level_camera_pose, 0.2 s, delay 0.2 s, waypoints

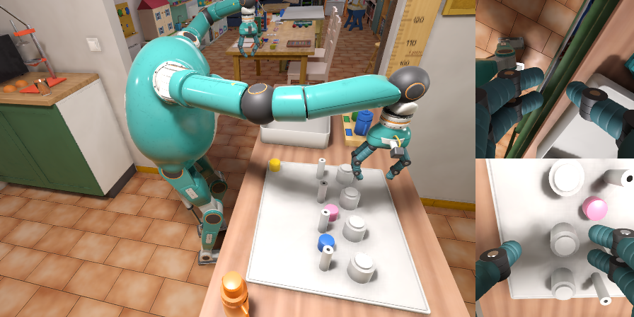R 323 453 500, -2 100 0, -99 -2 17, 57, tips 0 -38 145, 12 36 147, -12 36 146. L 33 378 1364, -1 100 -1, 98 1 19, 19, tips 0 19 145, 12 -17 147, -12 -17 147. Base. Camera 1475, -4 61 79, 100 6 0
R581613375498600500401498517057t500500500i500500500m500500500 L508594591499600499598501519019t500500500i500500500m500500500 B500500500

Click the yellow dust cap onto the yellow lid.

R578614379499600500401499517057i500501500 L508595591500600498598501519018m500501500
